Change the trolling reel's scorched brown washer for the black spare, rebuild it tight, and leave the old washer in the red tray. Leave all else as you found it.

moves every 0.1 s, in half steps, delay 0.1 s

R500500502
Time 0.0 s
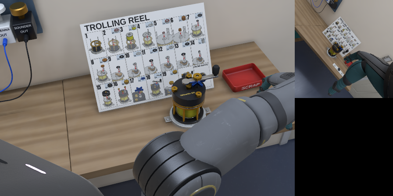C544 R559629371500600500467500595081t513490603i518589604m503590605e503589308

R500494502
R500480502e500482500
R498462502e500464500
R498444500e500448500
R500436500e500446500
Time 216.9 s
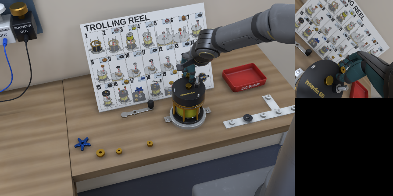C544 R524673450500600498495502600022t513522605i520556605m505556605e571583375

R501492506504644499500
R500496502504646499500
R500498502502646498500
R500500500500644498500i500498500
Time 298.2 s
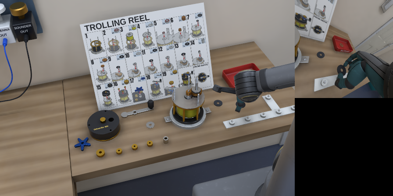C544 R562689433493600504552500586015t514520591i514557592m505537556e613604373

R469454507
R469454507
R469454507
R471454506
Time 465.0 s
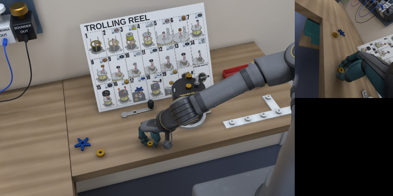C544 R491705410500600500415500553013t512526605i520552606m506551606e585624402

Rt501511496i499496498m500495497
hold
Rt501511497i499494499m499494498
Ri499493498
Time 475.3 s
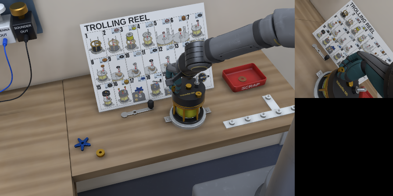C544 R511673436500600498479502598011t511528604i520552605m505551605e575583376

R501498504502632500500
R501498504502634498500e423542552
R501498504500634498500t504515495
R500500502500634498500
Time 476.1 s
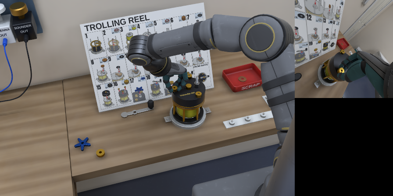C544 R511672437499600501597501524011t510527605i519550604m505550605e551600390

R502500500498542498500t504512496i500497499m500496498e470522504
R502500502498472498500t502504499i500499499m500498499
R502498502498414498500t500499500i500501500m500501500
R502498502498378498500t500498500m500501500e553430462
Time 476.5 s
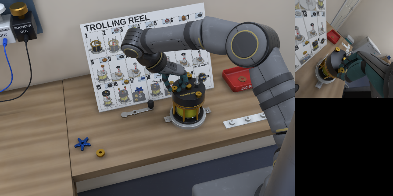C544 R511672437499600501599500516012t510527604i520551604m505551605e548602390

R502500500498362498500t500498500i500502500m500502500
R502500498500358500500t500499500i500503501m500502500
R501500496500356500500t500497500i500504501m500504500e578434442
R501500496500356500500i500502500
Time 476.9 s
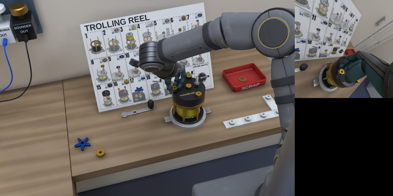C544 R511672437500600501550500587019t510522605i519554605m505554605e561587380

R502500498498358500500i500500499
R502502498498360500500e575476462
R502502498498362500500t502500500i500501501m500501500e590504493
R500502498498366500500t502501500i500502501e623546536
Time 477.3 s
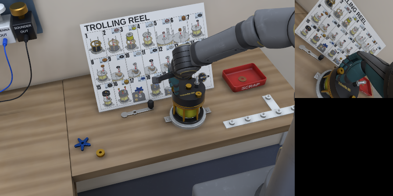C544 R511673436501600499471501596022t510521605i519554604m505556605e573582374

R500498502500370502500
R501496506501374504500
R501494508501374506500m501501500
R501494506499370506500e585696582
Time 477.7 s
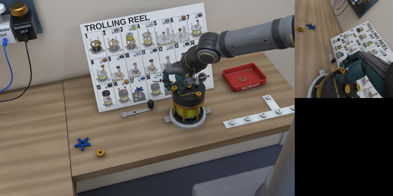C544 R511673436502600500414502551022t512522605i519556605m505556605e597601386

R501496504499364504500
R502500502498360502500
R500502500498356502500i501501500e423600564
R500502498496356501500t500506500i501495500m500495500
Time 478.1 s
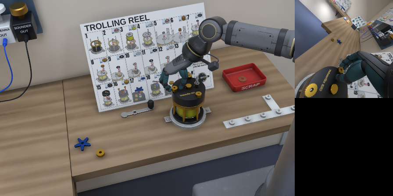C544 R511672437501600501401501484022t512522605i519556605m506557605e600622395

R500500498496356501500
R500498498498378500500t500506500i500495500
R500498498498422500500i499499500m499500500
Rt501505498i499497499m499499499
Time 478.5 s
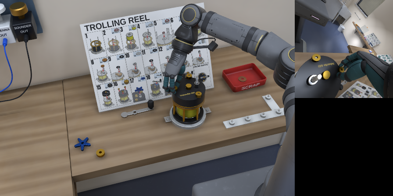C544 R511672437499600500445500417014t512527605i520553606m506553605e578631404

Rt501510496i499494498m499496498
R502498498500498498500t501515494i499492497m500493497
R500498498t501514495
Re498506500
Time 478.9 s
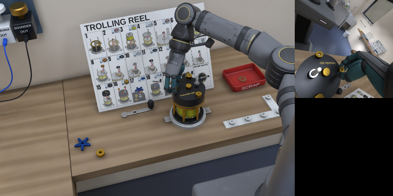C544 R511673437500600500448500414011t513528604i520552605m505552604e576630405

hold
Rm500495498
hold
R502498500500504500500
R502498500500538500500
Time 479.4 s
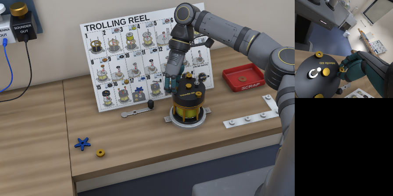C544 R511673437500600500448500414011t513528604i520552605m505551604e576631405

R502498500500580500500
R502498500500614500500e619486468
R502498500500628502500
R500498500500632502500
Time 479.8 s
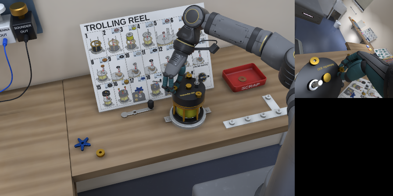C544 R511673437501600500416501445011t512529604i520552605m505551604e592629400

R500498500500634502500e584424441
R500498500500634502500
R498498500500632502500
R498498500501628504500
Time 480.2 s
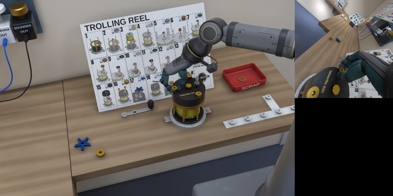C544 R511673437502600500401502511011t512528604i521552605m505551604e601618393

R498500500500622502500e394322415
R498500500498616502500
R500498502498614502500
R500496502500618502500e377436448
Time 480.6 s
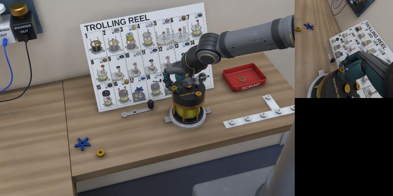C544 R511673436501600499438502579010t511528604i520551605m505551604e582585377

R501496504502624502500
R499496504504630499500
R501496504504632499500
R501498504502634498500e431542553
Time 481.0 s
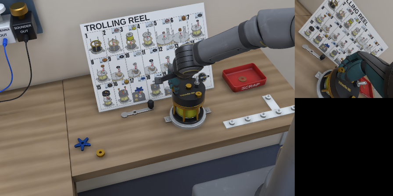C544 R511673436499600499495501600011t511528604i520551605m505551604e570582374

R501498504500634498500
R500498502500636498500t504515495
R502498502500634498500e429570555
R502500502500634498500
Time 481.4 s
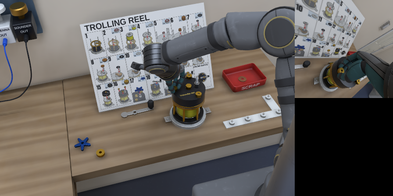C544 R511672437499600500573501568011t510527604i520550604m505551604e555592385

R502500502498630498500t506516495i499496499
R502500500498596498500
R502500500498550498500t505513496i499497499m500497499
R502500502498480498500t502504499i500498499m500498499e510494499
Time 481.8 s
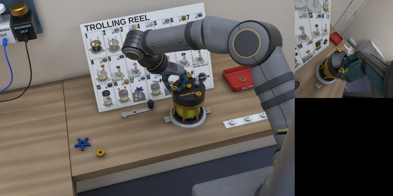C544 R511672437500600501600500508011t510528604i520551605m505551604e547602390

R504500501498420500500t499499500i500499500m500499500
R504498501498380500500t499498500i500501500m500501500
R502498500498362500500t500498500i500502500m500502500e570426453
R502500498500358498500t500499500i500503500m500503500
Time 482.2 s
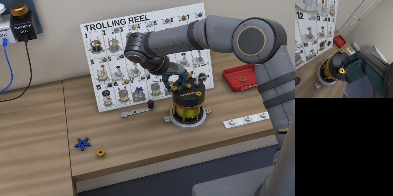C544 R511672437499600501588500548015t510524605i520551605m505552605e554593385

R502500498500356498500t500498500
R502500498500356498500t500499499e576444442
R501500496498356500500
R501502496498358500500t499500499
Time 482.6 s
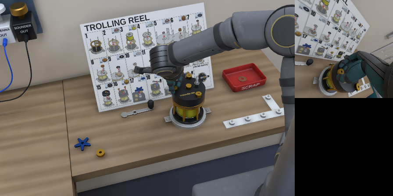C544 R511672437500600501533500594020t510522605i520553605m505555605e564585378

R501504496498360500500e587498489
R502502498498366500500t501500500i500502500m500501500e620542532
R500500502500372502500
R501494506501374504500t502500501m500502501
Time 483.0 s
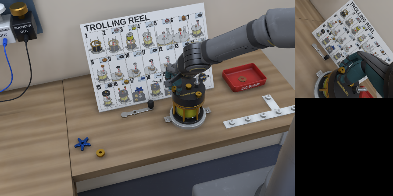C544 R511673436502600499446502584020t510522604i520554605m505555604e584587378

R501494508501372506500t502499501
R501494508499370504500
R503496504499364504500t501500500i500501500e530680576
R500498500496360503500
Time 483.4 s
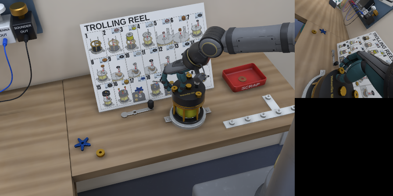C544 R511672437502600501404501526022t512522605i520555605m505556605e601616392

R500500500496358503500
R500502500496356503500t500505500i500497501m500495500e392568559
R500500498498356502500
R500500498498374500500t500505500i500496500m500495500
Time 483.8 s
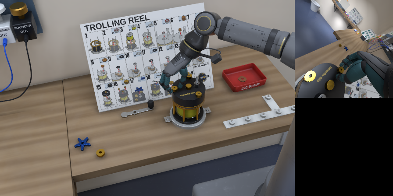C544 R511673437500600501415501447019t512524604i520555605m505554605e587630402

R500498498498416500500t500505500i500494500m500495500
R502498498t500501499i500497499m500499499
Rt501507498i499495499m500497499
Rt501512495i498494497m500495497
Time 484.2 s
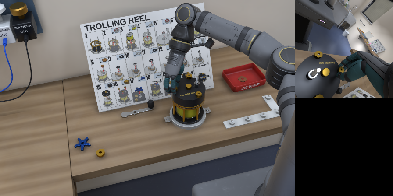C544 R511673437499600500449499414013t513526605i521552606m505551605e576631405

Rt502514495i498493497m500494497
R502498500500504500500t502514496i499492498m500493497
R502498500500536500500e542504494
R502498500500580500500
R502498500500616500500e617488470
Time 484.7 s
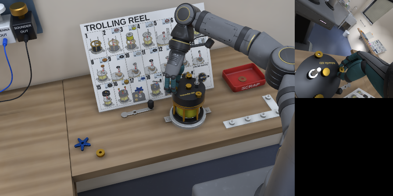C544 R511673437500600500445500417011t513528604i520551606m505550605e577631404

R502498500500632500500
R502498500500636500500e607450447
R502498500498638502500
R500498500498638502500
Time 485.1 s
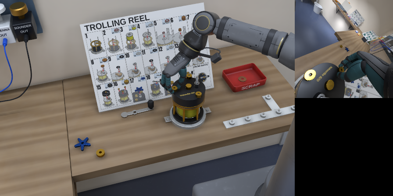C544 R511673437501600501404501472010t513528604i521551606m506550605e596626398

R500498498501636504500e501346427
R500498498500626502500
R500500498500614502500
R500500498500606502500
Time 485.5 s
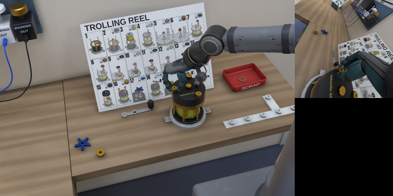C544 R511673437501600500417501555010t513527604i521551606m506550605e594597384

R500500500500602502500e366392427
R500498500500608502500
R500498502500614502500
R498496502502626500500e420498506
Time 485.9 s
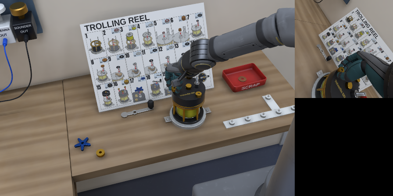C544 R511673437500600499463501593010t512528604i521551606m506550605e574582374

R498498502502632500500
R498498502502636498500t503515495m499495498
R500498502500638498500e426552560
R500500502500638498500
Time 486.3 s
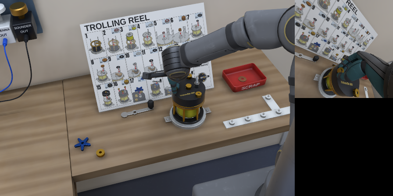C544 R511673437499600500537501593011t511527605i520550605m505550605e562586380

R500500502500640498500
R500500502498638498500e427580553
R502500502497636496500
R502500500497602496500t506516495i499495498
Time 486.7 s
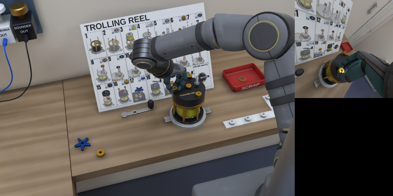C544 R511672437498600501593501538011t510527604i520549605m505550605e550598389

R502500500t506514495i499496498
R502500500498488498500t502506498i499499499m500497499
R502500500498426500500t499499500i500500501m500499500e534458483
R504500499498382500500t499498500i500501500m500501500
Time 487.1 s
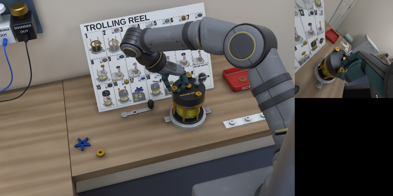C544 R511673437500600501600500508011t512527604i520550605m505551606e547602390

R502500500498362500500t499498500i500501500m500502500
R502500500500358498500t499498500i500503500m500503500e575428448
R502500498500358498500t499497500i500505500m500505500
R503500495500356498500t501497500i500505500
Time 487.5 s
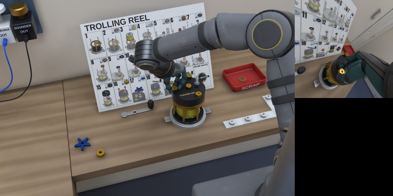C544 R511672437499600500570500571017t511523605i520551605m505553606e557590384

R501500496498356500500e577456444
R501502496498358500500t502500500m501501500
R502502498498362500500e587496487
R502502500498366500500t501501500e613534525
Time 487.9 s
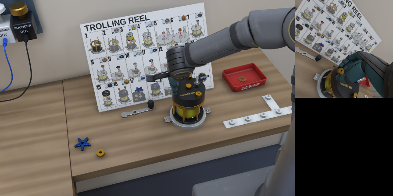C544 R511673437500600499484501599023t512521605i520556605m505557606e573582374

R500500502500374502500e645584563
R501498506501378504500
R501496508501376506500m500501500
R503496508499372504500
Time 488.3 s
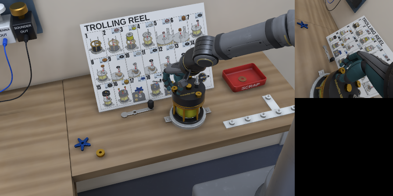C544 R511673436502600500422502563022t513522605i520556605m505556605e596599385

R503496504499366504500
R502500500498362502500e480650570
R500502498498358502500
R500502498496356501500t500504500i500496500m500497500
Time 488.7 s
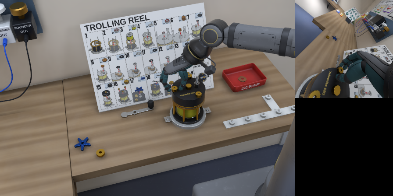C544 R511672437501600501400501490022t513522605i520556605m505557605e598626397

R500500498496356501500t500506500i500494500m500495500
R498498498496366501500
R500498498498406500500t500505500i500499500m500495500
Rt500501499i499497499m500499500
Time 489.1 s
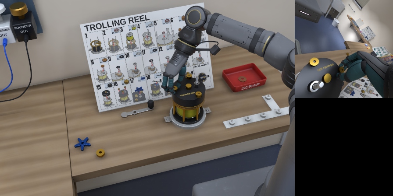C544 R511673437500600501432500427015t513526605i520553606m505553605e583630403

Rt500507498i499495498m500498499
Rt501512496i499492498m500496498
Rt501511497i499494498m500496498
Ri499494498
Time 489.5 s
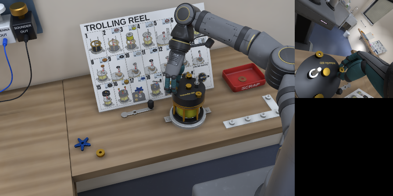C544 R511673437500600500449500414011t513528604i520552605m505552605e576631405

R500498500500528500500m500496498e532508495
R500500500500570500500
R502498500500610500500t501511496
R502498500500630500500e621472459
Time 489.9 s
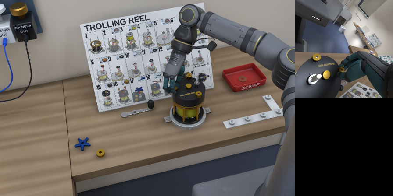C544 R511673437501600501425501434011t513528604i520551605m506552605e585630403

R500498500498636502500t501512496i499493498m499495498
R500498500498636502500t501513496i498492498m499494498e590430442
R500498500501636504500t501514496
R500498500500634502500t501514495
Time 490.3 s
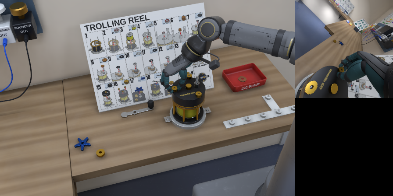C544 R511673437501600500400501507011t513528604i520551605m505550604e601619394

R500500500500628502500e456328424
R498500500498618502500
R498500500500610502500e374350418
R500500502500604502500
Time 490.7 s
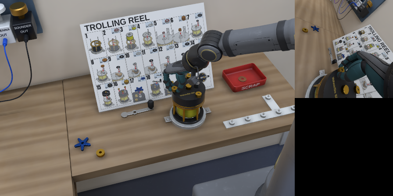C544 R511673436501600499429501571010t512528604i520551605m505550604e590591381

R500498502500608502500
R501498504500614502500e400462470
R501498504502624502500
R501498504502630500500
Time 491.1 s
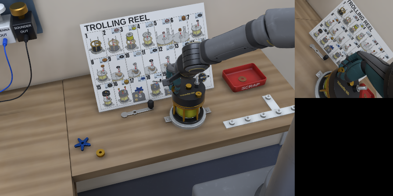C544 R511673436500600499486501599010t511528604i520551605m505551605e571582374

R501498504502636498500e428536547
R501498504500638498500
R502500502500638498500
R502500502500638498500e426570558
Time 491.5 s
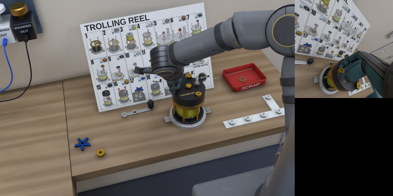C544 R511673437499600500560501580011t510527604i520549605m505550604e559589382

R502500502500638498500t505516495i499495498
R502500500498638498500
R502500500498610498500
R502500500498568498500
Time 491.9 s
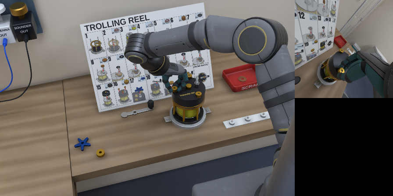C544 R511673437499600501599500515011t511527604i520550605m505551605e548600390

R502500500498500500500t502507498i500497499m500498499e501506506
R504500501498436500500t499499500i500499500m500499500e530466487
R504498501498388500500t499498500i500501500m500501500
R502498500498366500500t500498500m500501500
